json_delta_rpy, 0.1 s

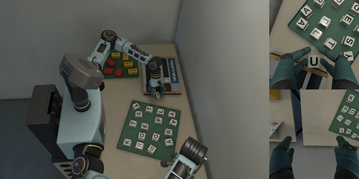R 427 -262 302, 0 0 -100, 0 100 0, 112, tips 19 -66 131, 19 66 131, -19 66 131, -19 -66 131. L 432 265 80, 10 -37 -92, -96 -27 1, 17, tips 19 18 129, 19 -15 128, -19 -24 131, -19 24 131. Base. Camera 225 -491 1162, 5 60 -80, 100 -8 0

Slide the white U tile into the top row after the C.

{"left": {"position": {"x": 12.8, "y": 12.8, "z": -0.2}, "rotation": {"roll": 0.0, "pitch": 0.0, "yaw": 7.7}}}
